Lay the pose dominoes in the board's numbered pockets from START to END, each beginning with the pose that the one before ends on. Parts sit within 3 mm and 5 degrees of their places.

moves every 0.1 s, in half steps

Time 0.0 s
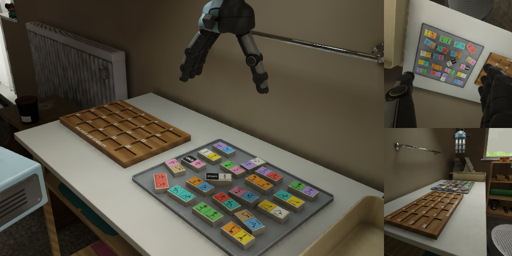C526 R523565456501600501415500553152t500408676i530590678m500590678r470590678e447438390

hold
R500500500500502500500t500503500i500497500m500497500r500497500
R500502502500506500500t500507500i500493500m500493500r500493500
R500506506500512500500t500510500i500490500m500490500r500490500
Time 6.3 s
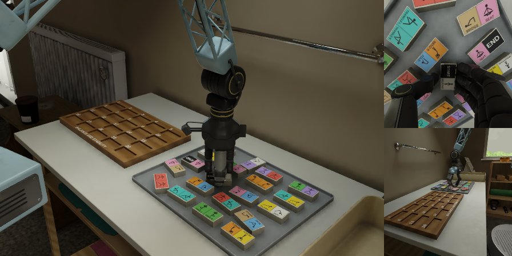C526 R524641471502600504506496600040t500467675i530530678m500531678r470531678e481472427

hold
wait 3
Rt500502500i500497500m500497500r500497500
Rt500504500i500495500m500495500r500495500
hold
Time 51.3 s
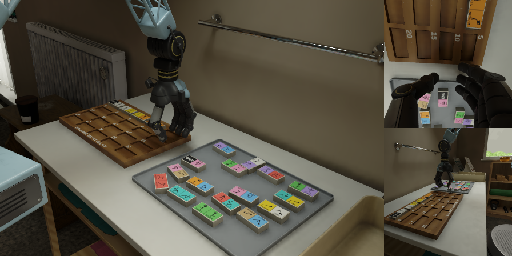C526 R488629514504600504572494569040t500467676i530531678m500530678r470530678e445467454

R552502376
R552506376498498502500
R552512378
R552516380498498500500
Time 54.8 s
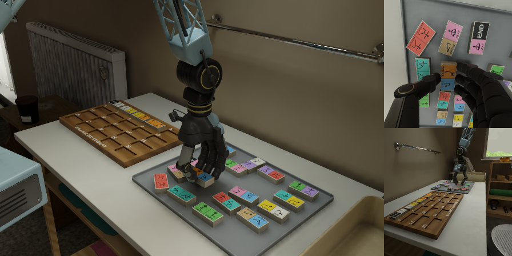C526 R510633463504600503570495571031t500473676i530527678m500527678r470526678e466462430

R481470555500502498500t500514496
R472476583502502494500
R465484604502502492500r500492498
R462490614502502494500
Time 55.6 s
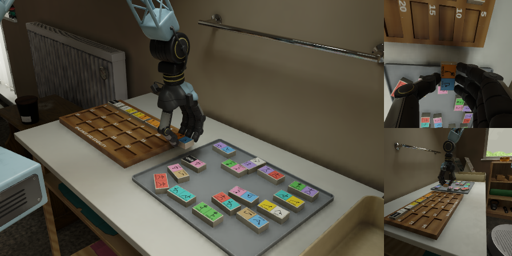C526 R496628508512599505572488568031t500472676i530527678m500527678r470526678e444465453

R460508618502502492500
R463510610502502492500
R467510595502500494500e447536553
R476508573504500494500
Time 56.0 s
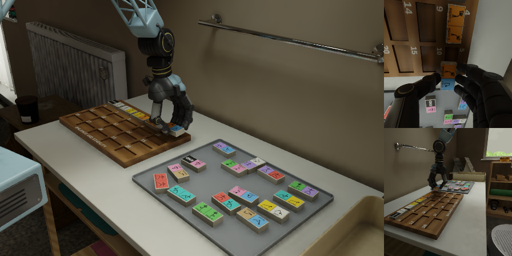C526 R488631530517598506572484568031t500472676i530527678m500527678r470526678e432473466

R484506547
R491504526
R499502512
hold
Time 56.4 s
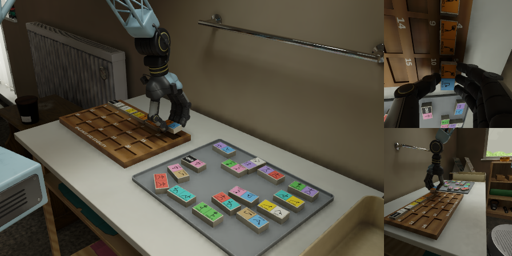C526 R487631536518598507572482567031t500472676i530527678m500527678r470526678e428476470

hold
hold
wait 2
R498504500
R498508500
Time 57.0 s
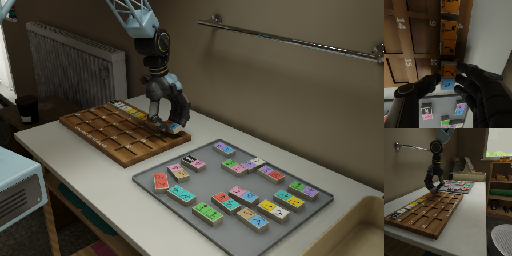C526 R486632536518598507572482567031t500472676i530527678m500527678r470526678e428476470

R500512498
R500512498
R500512498
R500510500
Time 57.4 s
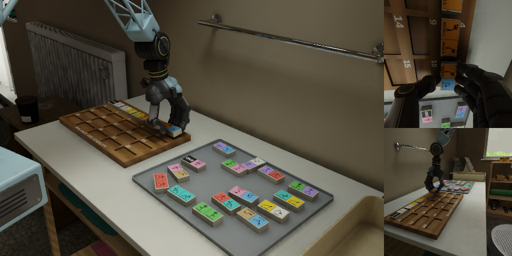C526 R486635535518598507572482567031t500472676i530527678m500527678r470526678e429478471

R500510500
R496506502
R492502502
R496502502498500508500
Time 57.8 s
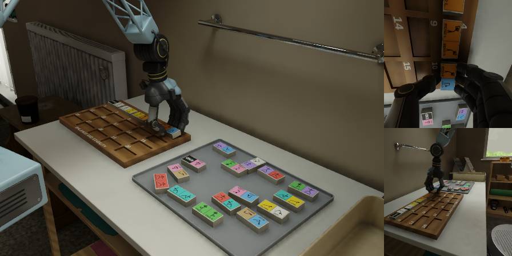C526 R485636536518598507572482567031t500472676i530527678m500527678r470526678e429479472

R504504502495500516500
R508506502495500520500
R506504500495500518500
R504502500497500512500
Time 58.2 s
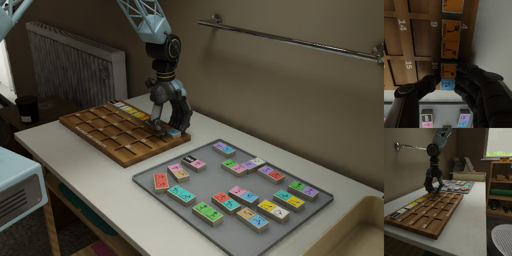C526 R487637536505600503573494568031t500472676i530527678m500527678r470527678e438481470

hold
hold
hold
Rt500509498i500494499m500495499r500494499
Rt500503499i500498499m500498499r500498499
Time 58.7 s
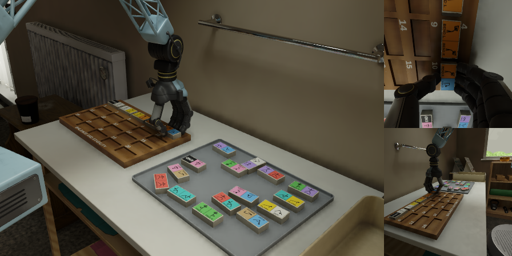C526 R487637536504600503573495568031t500472676i530527678m500527678r470527678e440482470

R500498500t500499500i500501500m500501500r500501500
hold
Ri500501500m500501500r500501500
Rt500499500i500501500m500501500r500501500
Rt500498500i500503500m500503500r500503500
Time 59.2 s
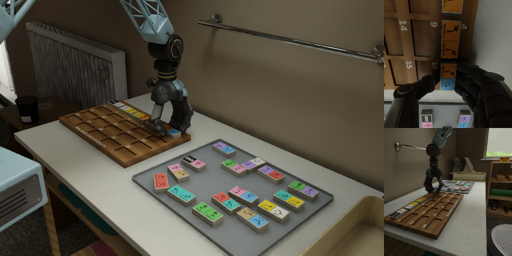C526 R487637536504600503573495568035t500470676i530529678m500528678r470528678e440482470

Rt500497500
hold
hold
R500498498
R500488498
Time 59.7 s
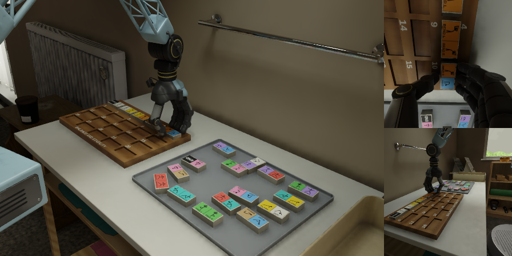C526 R487637536504600503573495568040t500468676i530531678m500531678r470531678e440481470

R500478498
R502474496500504500500
R507478488500514500500
R520480469500534500500
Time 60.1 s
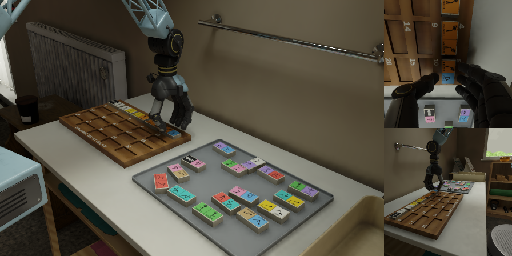C526 R487632534504600503576494564040t500467676i530531678m500531678r470531678e439478468

R531482449500552500500
R541488432498568500500
R548494424498578502500
R550498422500582502500
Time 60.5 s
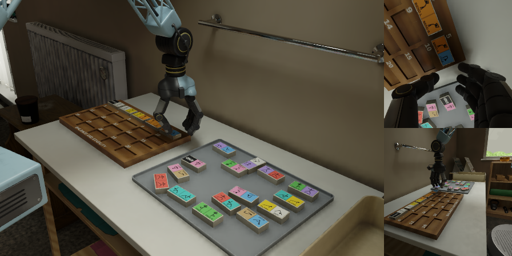C526 R495629521505600501597495522040t500467676i530531678m500531678r470531678e438474465

R550498418500584500500
R550500418498584500500
R548500420498584500500
R550500420498582500500
